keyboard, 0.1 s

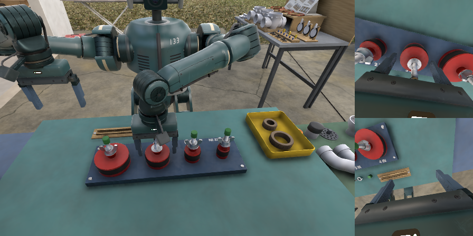R -332 302 418, 0 100 0, -100 0 -9, 110. L -55 408 337, 0 100 0, -99 0 -10, 87. Base. Camera 473, 0 65 76, 100 -1 0

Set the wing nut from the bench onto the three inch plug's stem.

L> d3 r7 w12
